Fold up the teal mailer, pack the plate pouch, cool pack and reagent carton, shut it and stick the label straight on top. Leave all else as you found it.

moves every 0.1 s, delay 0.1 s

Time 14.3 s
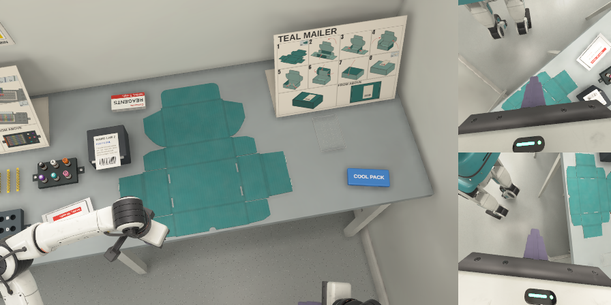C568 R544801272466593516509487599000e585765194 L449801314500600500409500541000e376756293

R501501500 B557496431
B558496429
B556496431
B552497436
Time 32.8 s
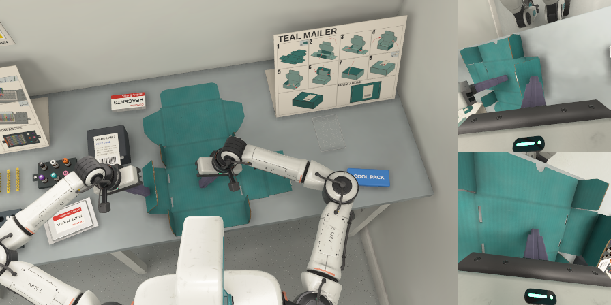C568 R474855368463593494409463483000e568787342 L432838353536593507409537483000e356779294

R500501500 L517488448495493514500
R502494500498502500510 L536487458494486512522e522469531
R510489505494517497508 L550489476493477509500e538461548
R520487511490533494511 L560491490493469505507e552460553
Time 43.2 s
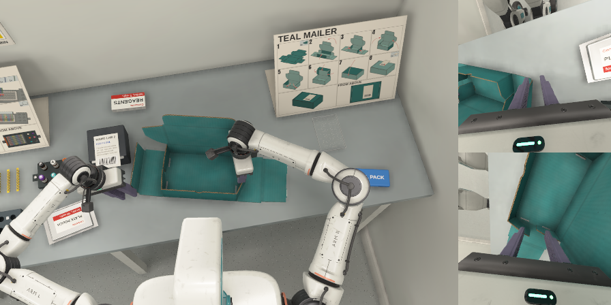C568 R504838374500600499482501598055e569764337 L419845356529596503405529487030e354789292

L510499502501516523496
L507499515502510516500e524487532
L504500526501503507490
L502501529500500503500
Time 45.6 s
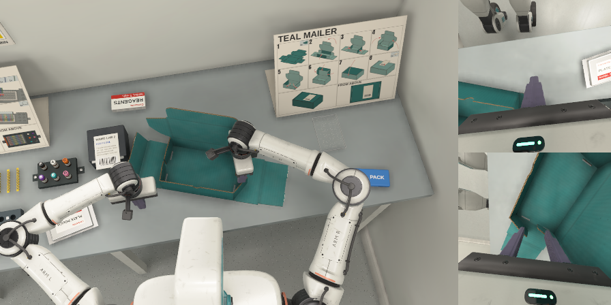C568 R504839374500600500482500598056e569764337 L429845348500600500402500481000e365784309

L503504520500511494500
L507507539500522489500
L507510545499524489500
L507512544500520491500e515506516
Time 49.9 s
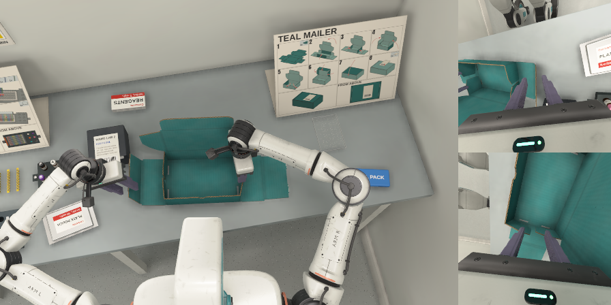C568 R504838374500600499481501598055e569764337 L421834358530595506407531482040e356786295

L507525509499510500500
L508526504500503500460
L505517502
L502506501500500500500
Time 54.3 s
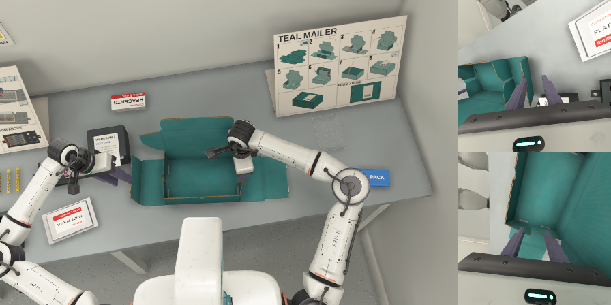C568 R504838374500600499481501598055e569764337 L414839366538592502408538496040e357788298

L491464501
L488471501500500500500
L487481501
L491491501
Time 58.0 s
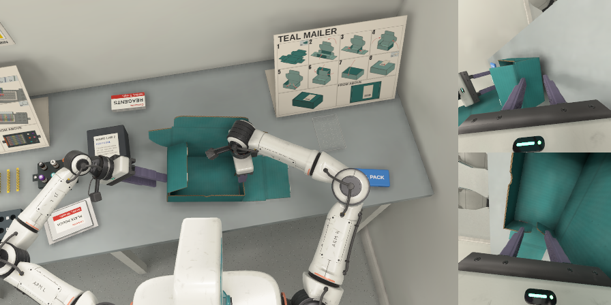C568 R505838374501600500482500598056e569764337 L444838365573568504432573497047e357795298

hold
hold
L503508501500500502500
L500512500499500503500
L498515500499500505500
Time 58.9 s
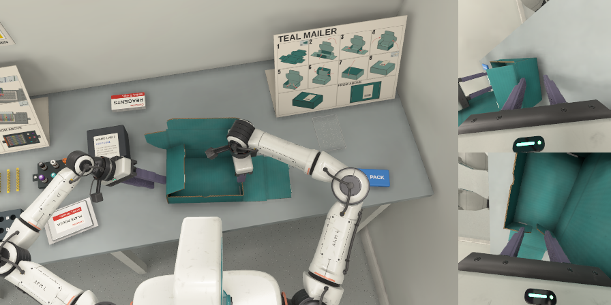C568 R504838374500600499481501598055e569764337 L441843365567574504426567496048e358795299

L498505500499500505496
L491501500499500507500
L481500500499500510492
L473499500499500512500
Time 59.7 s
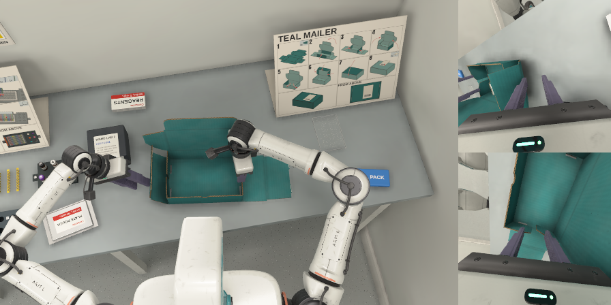C568 R504838374499600499481500598055e569764337 L427844364547588503412547496040e357790298

L496501501
hold
hold
R502512499 L512494502500501495510
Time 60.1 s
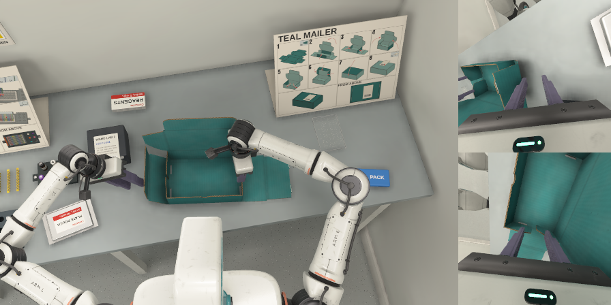C568 R504838374499600499481500598055e569764337 L423844364544590503410544496040e357790297

R501512500 L523487504500501490514
L528489504500500487500
L529495503500500485500e500505500
L530499503500500484500
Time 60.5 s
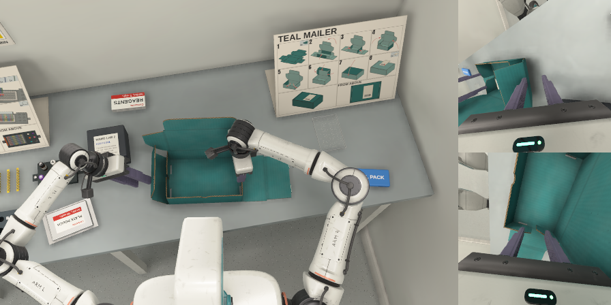C568 R504838374500600499481501598055e569764337 L433840365557582503418557496054e358792299

L530499503501500485496
L528498502501500489500
L525497501500500494492
L522495502499500501500
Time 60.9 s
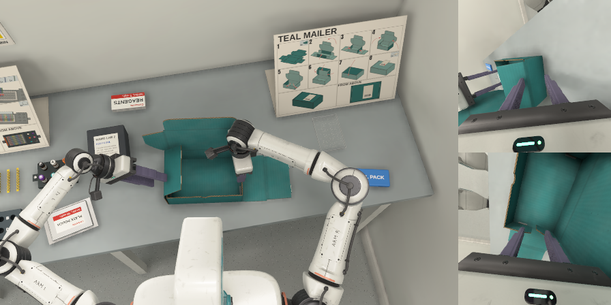C568 R504838374500600499481501598055e569764337 L445838366572570503430572497046e359795300

L520495502500500507500
L513501502502500516500
L506509501504499523500
L504512501507498526500
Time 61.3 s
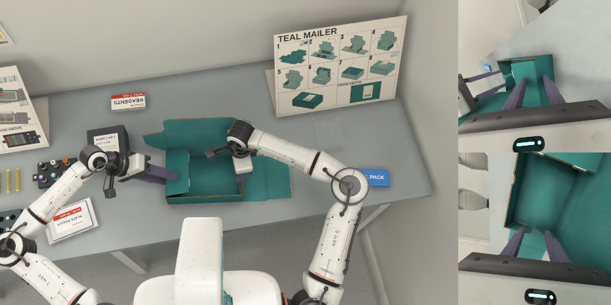C568 R504838374500600499481501598055e569764337 L452838366560580505420560498046e364789308

L503514502510498528500e519475521
L502516502512496528500e524475523
L501518502514495526500e528478523
L500521502515495521500e526488520
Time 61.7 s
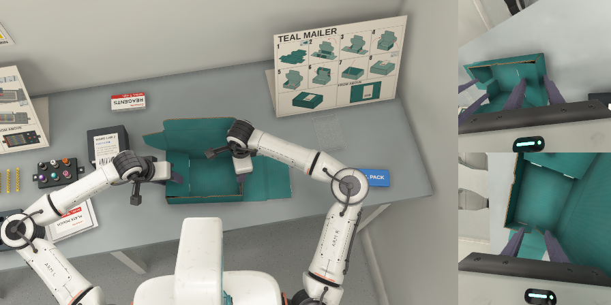C568 R504838374500600499481501598055e569764338 L453842366527595518404527500046e371781315

L499523502515495516500
L497521502513496510500
L495517502511498506478
L492510501507499505500
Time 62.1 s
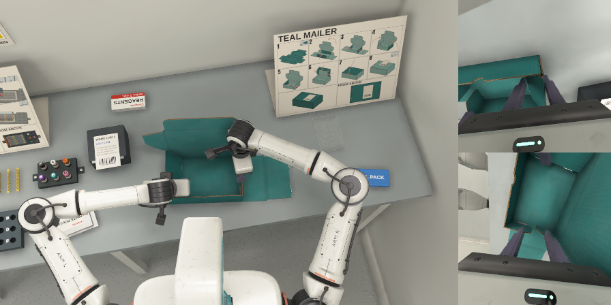C568 R504838374500600499481501598055e569764337 L452851367499591542400501496046e380779323

L490503500502500505463
L490500500499500504500
L497501501
hold
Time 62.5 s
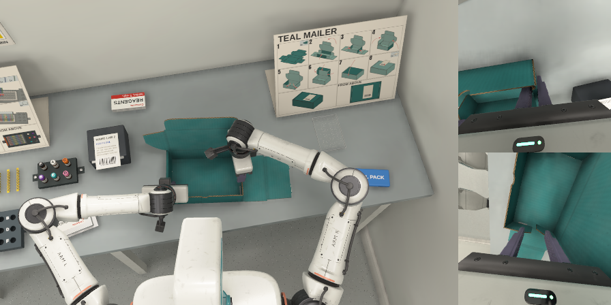C568 R504838374500600500481501598055e569764337 L449852367495589546400497496012e379779322

hold
L499501501499499502497
hold
hold
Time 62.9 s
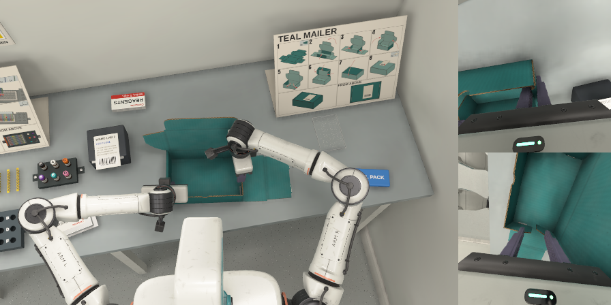C568 R504838374500600500481500598055e569764337 L448852367495589546400497496010e379779322

hold
hold
L500502502500500502500
hold
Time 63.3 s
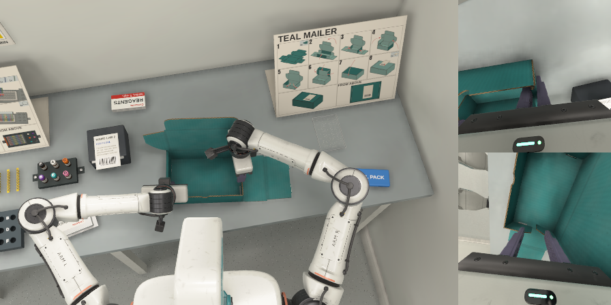C568 R504838374500600500481500598055e569764337 L448852367495589545400497496010e379779322

L500501502
R501507499
R501493499
R495482498499492500463 L500501501
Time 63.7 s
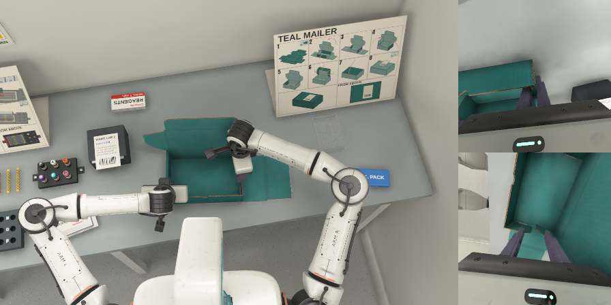C568 R504838374500600499481501598056e569763337 L448853367495589545400497496010e379779322

R480478495501472501500
R466484491502455501460
R459490493502449502500
R456494498502448504500e472504508
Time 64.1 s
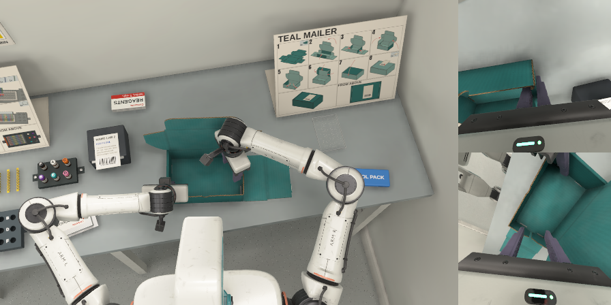C568 R496831371500600500446500584056e564762338 L449853367495589546400497496010e379779322

R454498503503448506460e471508508
R450500507503453507500e468511507
R443503510503463508500
R438505512502473508500
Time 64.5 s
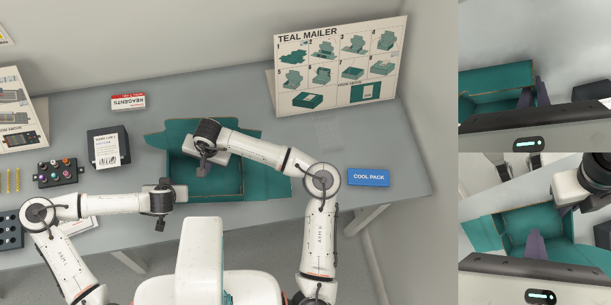C568 R476829372492600500403492524000e550765342 L448853367495589545400496496010e379779322

R438511511502484506500
R449517509502493504500
R472519505501498503500
R493520502
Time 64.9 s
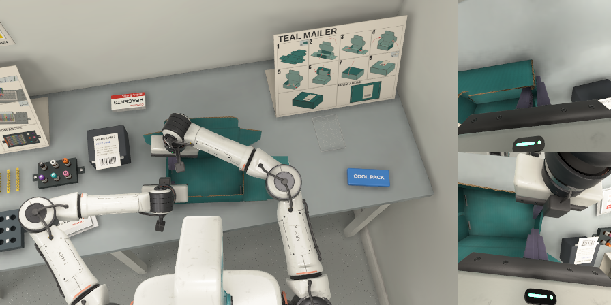C568 R449834376484599498401484496000e526774341 L448853367495589546400497496010e379779322

R501521502
R502526501
R502526502
R501524502500500498500
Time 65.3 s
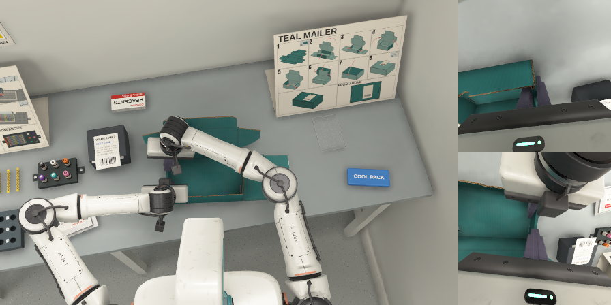C568 R448836376481598499402481496000e527775342 L448853367495589546400497496010e379779322

hold
hold
R501507502 L500498501500500502516
R504491502
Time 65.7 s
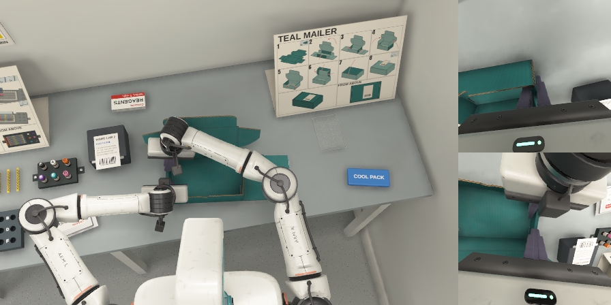C568 R449837376481598499402481496000e527775342 L448853367495589545400497496010e379779322

R523481502 L500492501
R545477500500500499500 L501485500498499502500
R556485499500500497500e549486502 L502471503492499501500
R557494499500500496500e548489499 L503461506485499500492
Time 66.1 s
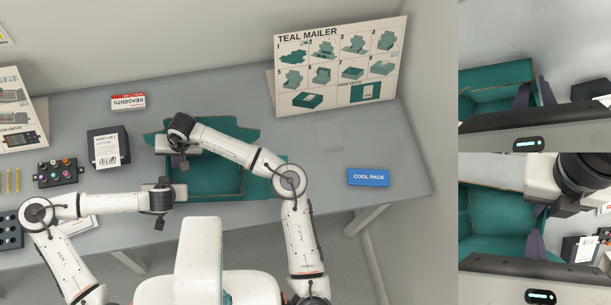C568 R458831376483599499402483495000e536771343 L448850367494589545400496496026e380777322

R558499498500500495500 L512459507479500493500
R560500497500500495500 L526466506476502485481
R559500497499500495500 L539482505480503476500
R558501497499500495500 L547500504485503471495
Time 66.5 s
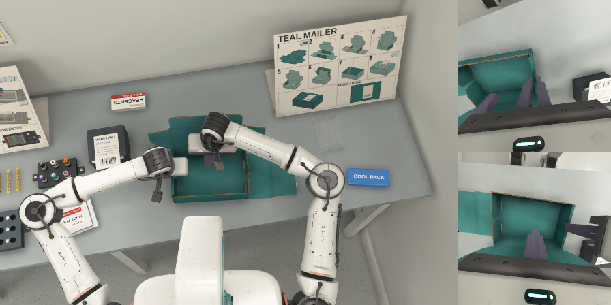C568 R487829376490599500401490495000e562768341 L456832370509599514401510497004e385774325

R558501497500500495500 L547519505491501477500
R558501498500500495500e539498484 L544534506496500487500
R558504498499500495500 L534546504499500495500
R557507498499501495500 L520551502
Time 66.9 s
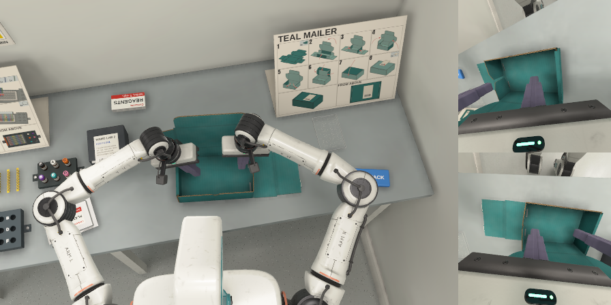C568 R512829375496600501400496495000e580768334 L476842372537593501407537496000e390786329

R556513500500500496500 L509540501
R554518501500500497500 L502523500
R552525501500500497500 L500510500e500501500
R547530502 L499507500500500500500
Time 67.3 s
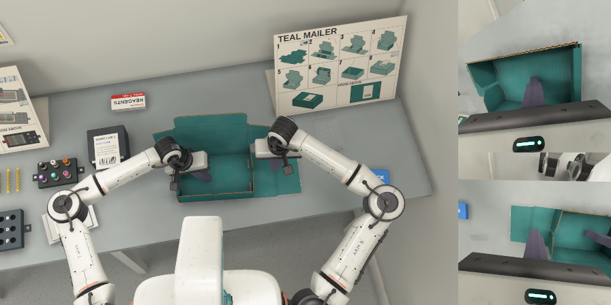C568 R533834375501600500400501496000e591772328 L480855373537593502407538496000e392791330

R533537502
R517539501499500499500
R507529501e501507500
R504517501
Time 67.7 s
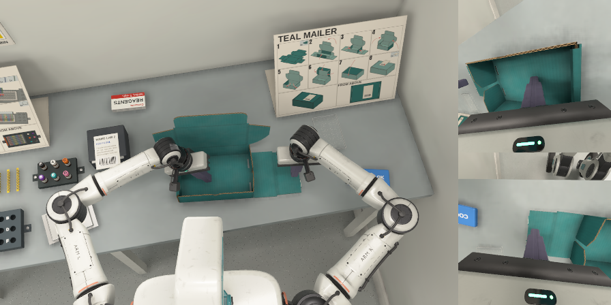C568 R548849375503600500400503495000e600779322 L480855373538592502408538496000e391791330

R501507501
hold
hold
hold
hold
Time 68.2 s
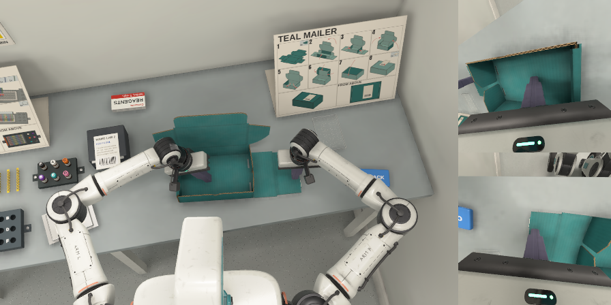C568 R549854375503600500400503495000e600780322 L480855373538592502408538496000e391791330

R516500509500498500500
R530501516500497500500
R521506511500498500500
R503510504
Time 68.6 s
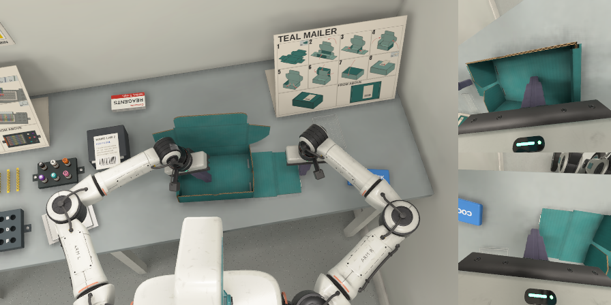C568 R557854379503600500400503493000e601780321 L480855373538592502408538496000e391791330

R493507501
R490502500
R492499500
R493496500
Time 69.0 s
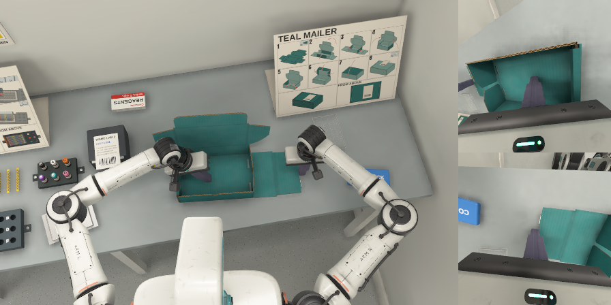C568 R555856379504600500400504493000e600781322 L480855373538593502408538496000e391791330

R494489500 L500507499
R492482500
R486476500500499505500
R478473499499499509500
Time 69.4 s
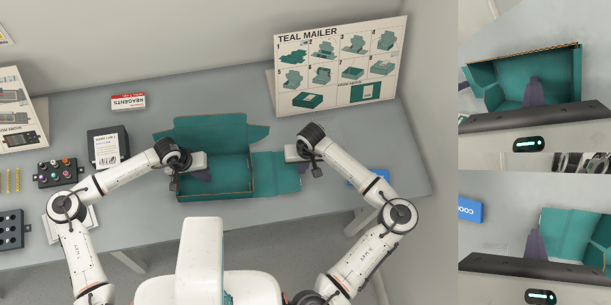C568 R553849379502600500400503493000e600779322 L479855373538593502407538496000e391791330

R470475499499500513500
R461482498499500515500
R456493497499499515500e497501503
R456503497499499514500e496505505
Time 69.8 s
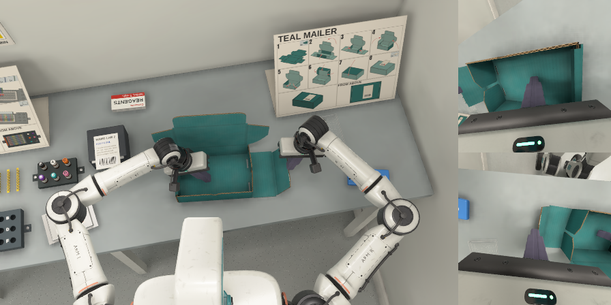C568 R539841378484599499402484492000e599778323 L479855373538593502407538496000e391791330

R458515497499500512500e495510507
R467523498499500508500e495512507
R504511501500500502500e504506497
R544496504500500497500e515497484
